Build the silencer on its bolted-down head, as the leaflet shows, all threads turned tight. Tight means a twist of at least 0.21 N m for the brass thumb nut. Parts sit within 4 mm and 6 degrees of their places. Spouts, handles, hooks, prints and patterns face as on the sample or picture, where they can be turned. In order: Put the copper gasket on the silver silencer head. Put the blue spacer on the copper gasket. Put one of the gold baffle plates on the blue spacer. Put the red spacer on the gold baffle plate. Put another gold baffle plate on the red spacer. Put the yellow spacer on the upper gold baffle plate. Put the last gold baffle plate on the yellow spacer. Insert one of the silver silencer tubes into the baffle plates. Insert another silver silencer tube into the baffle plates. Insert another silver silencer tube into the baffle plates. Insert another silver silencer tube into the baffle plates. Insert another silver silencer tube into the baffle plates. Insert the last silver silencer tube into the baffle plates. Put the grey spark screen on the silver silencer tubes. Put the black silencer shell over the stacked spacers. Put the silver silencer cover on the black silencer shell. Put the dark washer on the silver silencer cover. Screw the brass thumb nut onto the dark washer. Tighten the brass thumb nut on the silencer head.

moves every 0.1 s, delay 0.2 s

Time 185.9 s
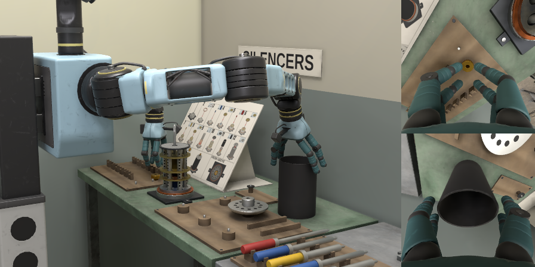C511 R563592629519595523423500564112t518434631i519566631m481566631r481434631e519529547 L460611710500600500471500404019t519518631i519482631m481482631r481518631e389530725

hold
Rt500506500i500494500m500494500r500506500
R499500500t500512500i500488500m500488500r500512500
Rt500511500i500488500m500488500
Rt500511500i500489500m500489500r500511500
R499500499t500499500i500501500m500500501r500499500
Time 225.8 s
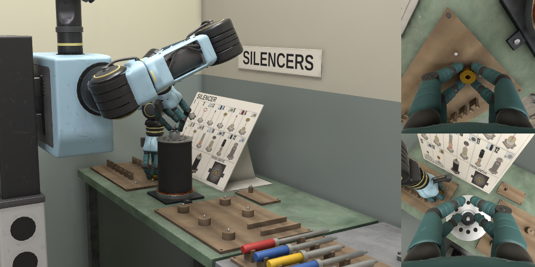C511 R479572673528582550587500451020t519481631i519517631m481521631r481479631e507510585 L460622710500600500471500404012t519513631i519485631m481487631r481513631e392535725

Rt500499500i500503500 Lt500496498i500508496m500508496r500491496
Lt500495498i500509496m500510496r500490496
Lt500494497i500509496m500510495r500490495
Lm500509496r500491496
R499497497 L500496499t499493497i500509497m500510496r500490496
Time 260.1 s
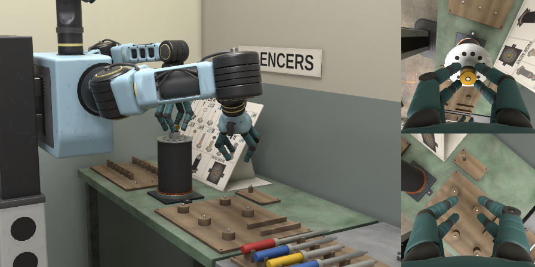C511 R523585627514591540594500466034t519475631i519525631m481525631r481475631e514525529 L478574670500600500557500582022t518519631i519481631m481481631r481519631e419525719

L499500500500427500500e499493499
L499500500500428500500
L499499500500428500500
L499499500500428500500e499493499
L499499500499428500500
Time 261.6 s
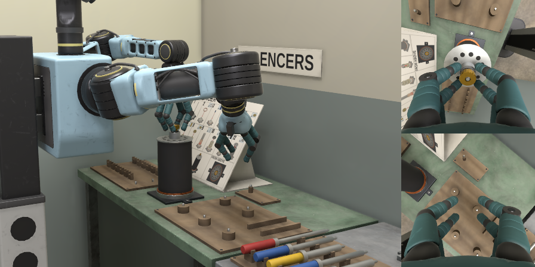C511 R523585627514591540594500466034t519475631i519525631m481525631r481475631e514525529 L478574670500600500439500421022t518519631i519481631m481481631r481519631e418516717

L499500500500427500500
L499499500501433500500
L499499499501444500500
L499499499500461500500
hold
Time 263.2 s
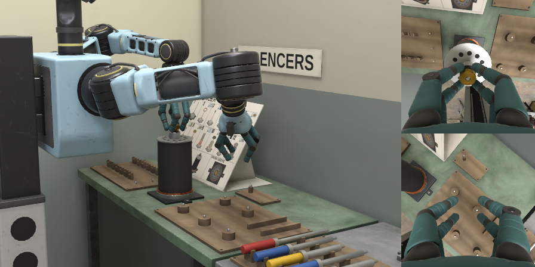C511 R523585627514591540594500466034t519475631i519525631m481525631r481475631e514525529 L478574670500600500553500415008t518512631i519488631m481487631r481512631e417513716

L499500500500556500500t500484492i500523487m500524487r500476487
L499499500500566500500t500487494i500520490m500521489r500479489e501509503
L499498500500570500500
L499498499500571500500i500515493m500514493r500485492e501506502
L499498499500571500500t499494498i500512494m500510495r500488494
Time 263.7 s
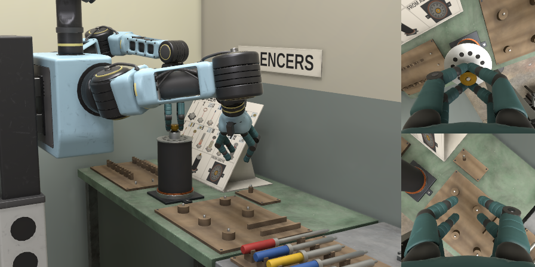C511 R523585627514591540594500466034t519475631i519525631m481525631r481475631e514525529 L478574670500600500490500400000t520504628i519494628m481496628r481505629e418515717

L499498499500571500500t499497499i500509496m500507497r500491496
L499498499500571500500t499499500i500506498m500504498r500494498
L499498499500571500500t499500500i500504498m500502499r500496498e502507501
L499499499500571500500t499501501i500503499m500501500r500498499
L499499499499571500500t499502500i500502499m500499500r500499499
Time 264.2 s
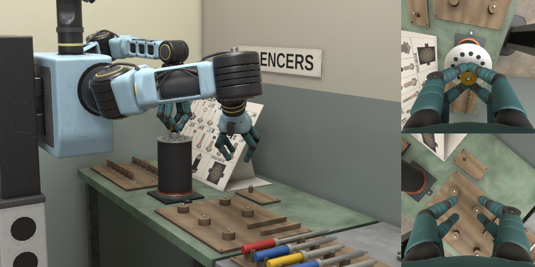C511 R523585627514591540594500466034t519475631i519525631m481525631r481475631e514525529 L478574670500600500410500455000t520505629i519493630m481495629r481506630e418519718

L499499499500571500500t499502501i500501500r500499500e502506501
L499499499500571500500m500498501r500499500
L498499499500571500500t499502501i500501500r500500501
L498499500500571500500i500500501m500498501e502505500
L498499500500571500500r500501500
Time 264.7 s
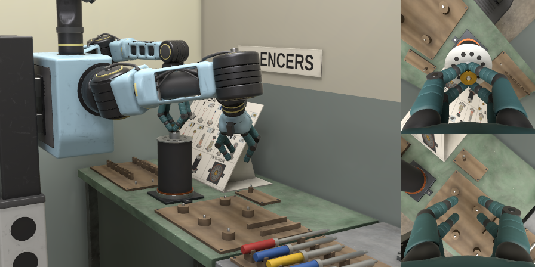C511 R523585627514591540594500466034t519475631i519525631m481525631r481475631e514525529 L478574670500600500415500552000t520507630i519492630m481494630r481507630e419522718

L499499500500571500500t499502501
L499499500500571500500
L499499500500571500500m500498501e501505501
L499500500500571499500
L499500500500571499500i500501499
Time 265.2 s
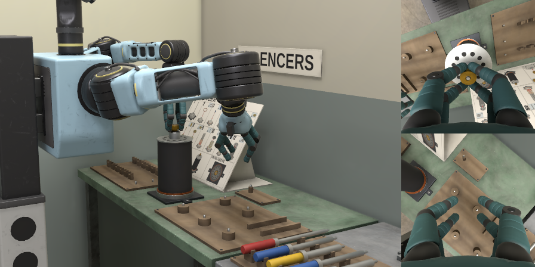C511 R523585627514591540594500466034t519475631i519525631m481525631r481475631e514525529 L478574670499600499498501600000t520507630i519491631m481494630r481509631e419524718

L498500500500571499500t499499500r500498500e503505499
L499500500500571500500r500498500
L498500500501569500500
L498499500500560500500t499500500
L498499500500548500500e501503500
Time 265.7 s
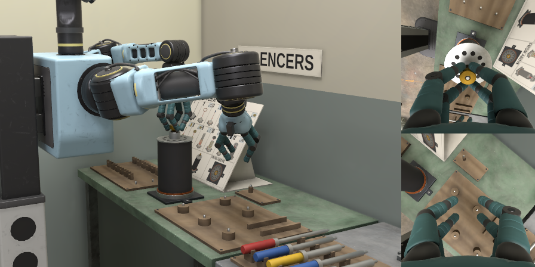C511 R523585627514591540594500466034t519475631i519525631m481525631r481475631e514525529 L478574670499600500584501555004t520508631i519488632m481493631r481509631e420526719

L499499500500530500500t499503500i500503499r500499499
Lt499500500i500504499m500497501r500498499
hold
hold
hold
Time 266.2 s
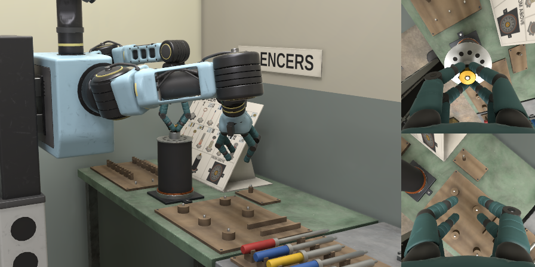C511 R523585627514591540594500466034t519475631i519525631m481525631r481475631e514525529 L478574670499600500600501505005t520509631i519487632m481494630r481509631e420527719

hold
L499500501500507499500
L499500501500516499500
L499500501500528500500
L499500500500536500500
L499500500500536500500e499501501
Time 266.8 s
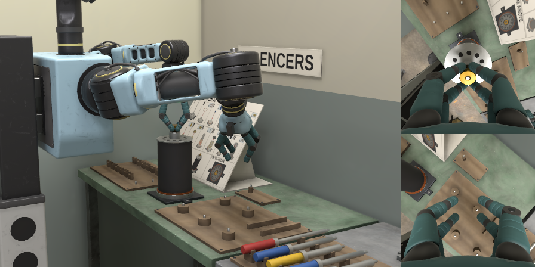C511 R523585627514591540594500466034t519475631i519525631m481525631r481475631e514525529 L478574670500600500600500491003t520507631i519488632m481494630r481510631e420528719

L499499500500530500500t499503501i500503499m500496501r500499500
L499499501500519500500
L498499501500510500500t499500500i500504498m500496501r500498499
hold
hold
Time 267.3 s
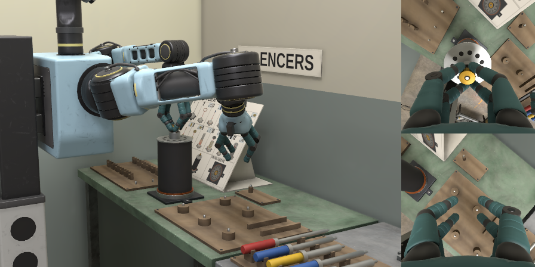C511 R523585626514591540594500466034t519475631i519525631m481525631r481475631e514525529 L478574669500600501590500456006t520509631i519487632m481495629r481510631e420528719

hold
Lt499499500i500505499r500498500
Lt499502500i500502499m500494502r500501500
Lt499507500i500498499m500489502r500506500
Lt499510500i500495499m500486502r500509500
Lt499509500i500494499m500486502r500508500
Lm500491501
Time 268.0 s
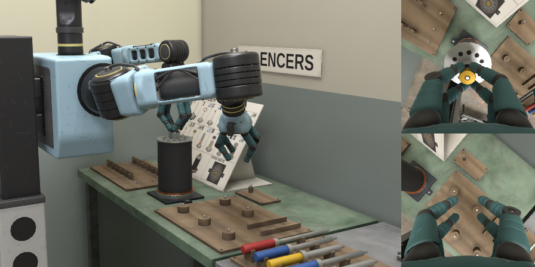C511 R523585627514591540594500466034t519475631i519525631m481525631r481475631e514525529 L478574670500600501589500454010t519512631i519486632m481491630r481512631e420528719

Li500498500m500496500
Lm500499500
hold
Lm500501500
L499500500500499500500
L499500500500498500500
L499500500500496500500
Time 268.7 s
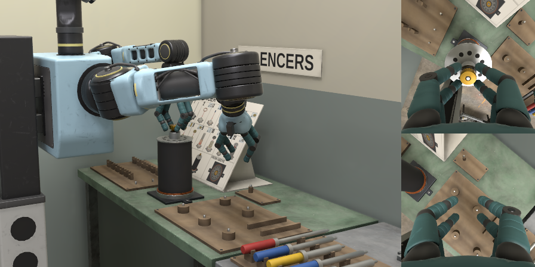C511 R523585627514591540594500466034t519475631i519525631m481525631r481475631e514525529 L478574670500600500589500454022t518519631i519481631m481481631r481519631e420528719

L499499500500486500500
L499499500500473500500
L499499500500455500500
L499500499500440500500e499495500
L499500499500431500500
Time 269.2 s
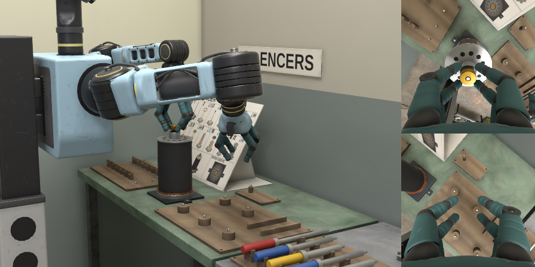C511 R523585627514591540594500466034t519475631i519525631m481525631r481475631e514525529 L478574670500600500596500472022t518519631i519481631m481481631r481519631e420528719

L499499500500426500500
L499499500500425500500e500494499
L499499500500426500500
L499500500500437500500
L499500500500450500500
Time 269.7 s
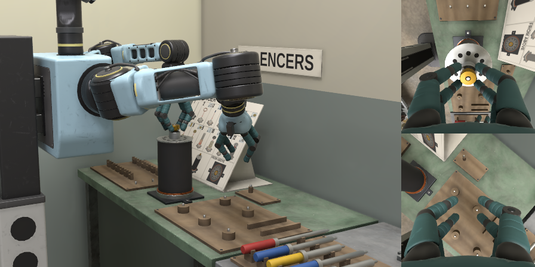C511 R523585627514591540594500466034t519475631i519525631m481525631r481475631e514525529 L478574670500600500576500565022t518519631i519481631m481481631r481519631e419526719

L499500500500469500500
hold
hold
L499499499500499500500
hold
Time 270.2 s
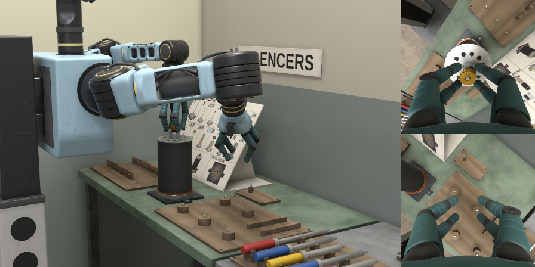C511 R523585627514591540594500466034t519475631i519525631m481525631r481475631e514525529 L478574670500600500530500595022t518519631i519481631m481481631r481519631e419525719

hold
Lt500495500i500505500m500505500r500495500
L499500500500501500500
L499500500500502500500t500495500i500505500m500506500r500495500
L499500500500504500500t500495500i500505500m500506500r500495500
L499500499500511500500t500499499i500502499m500502499r500498499e501498499
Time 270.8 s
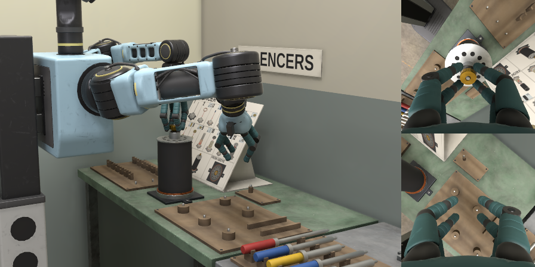C511 R523585627514591540594500466034t519475631i519525631m481525631r481475631e514525529 L478574670500600500531500595013t518515631i519485631m481485631r481515631e419525719

L499500499500521500500t500491496i500514494m500514494r500486494
L499500499500535500500t500484492i500525487m500524487r500475487
L499499500500545500500t500488496i500518492m500518492r500482492
L499499500500545499500t500488494i500520489m500518490r500480489
L499498500500538499500t499488495i500522488m500517490r500481490e500501500
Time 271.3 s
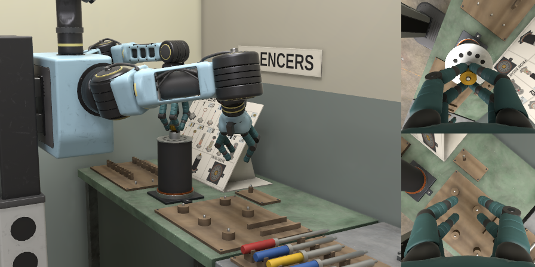C511 R523585627514591540594500466034t519475631i519525631m481525631r481475631e514525529 L478574670499600500560501580000t519507628i519492629m481496628r481505628e420526718

L499498500500524499500t499490495m500516490r500481489
L499498500500513500500m500515491r500480489
Lt498494497i500520490m500513493r500481490
Lt498497499i500516493m500509495r500485493
Lt498501501i500512495m500505498r500489495
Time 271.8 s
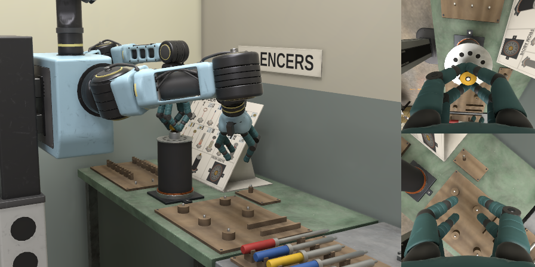C511 R523585627514591540594500466034t519475631i519525631m481525631r481475631e514525529 L478574670500600500584500554000t520501627i519492630m481499627r481507630e420526719

Lt498503502i500508497m500502500r500492497
L499499500500504500500t498505502i500505498m500498501r500495498
L499499500500511500500i500504499m500497501r500497499
L499499500500522500500t498505502i500503499m500496501r500498499
L499499500500533499500i500503499m500495502r500499500
L499499500500537499500t498505502i500503499m500494502r500499500
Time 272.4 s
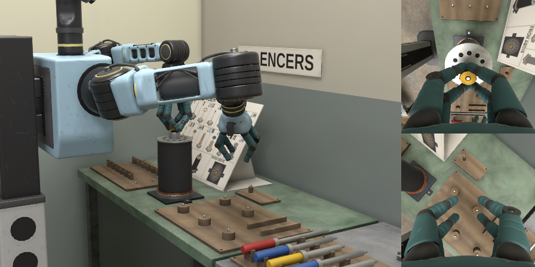C511 R523585627514591540594500466034t519475631i519525631m481525631r481475631e514525529 L478574670499600500589501546000t520504628i519490631m481499628r481508630e420526718

L498500500500534500500i500503499r500499500
L499500501500525500500e499500501
Lt499503501m500495502
Lr500498499
hold
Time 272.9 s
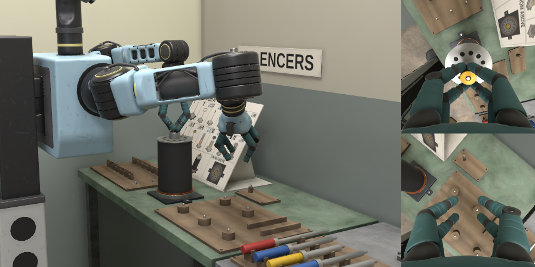C511 R523585627514591540594500466034t519475631i519525631m481525631r481475631e514525529 L478574670499600500600500507000t520505629i519489631m481497628r481510631e420527719

hold
hold
L498500501500508500500t499499500i500506498m500497501r500497499
L498500501500516500500m500498501r500496499
L498500501500528500500t499498500i500507498
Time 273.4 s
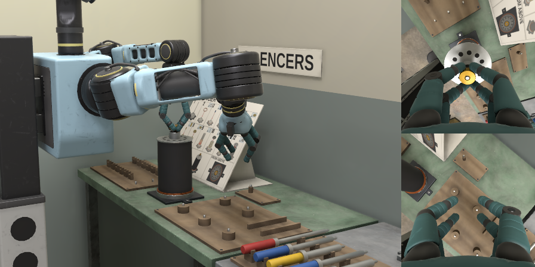C511 R523585627514591540594500466034t519475631i519525631m481525631r481475631e514525529 L478574670500600500600500503005t519509630i519488632m481496629r481510631e420527719

L498500501500535500500t499499500i500506498
L498500501500535500500t499500500m500496502r500497499
L499500501499530500500i500505498
L499500500499519500500
L499500500500510500500t499503501i500503499m500495502r500498499
